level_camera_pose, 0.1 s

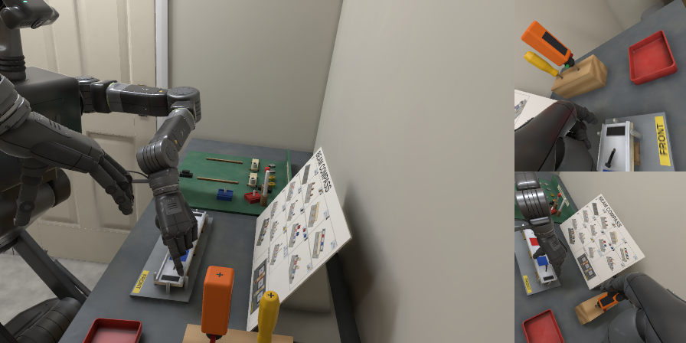R -214 266 394, 0 100 0, 84 0 54, 96, tips 15 -12 123, 21 106 124, 4 106 125, -13 107 122, -28 104 102. L -132 521 619, 9 100 3, -48 1 88, 67, tips 15 9 124, 15 -102 125, 6 -44 75, -10 -41 66, -22 -39 59. Base. Camera 593, 5 43 90, 99 -11 0
R446567348500600500584500554096t500500500i500500500m500500500r500500500l500500500 L467630405509600503452501588067t500500500i500500500m500500500r500500500l500500500 B500500500

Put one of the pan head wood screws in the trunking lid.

L468630405505600503431501572050t500487500i500512500
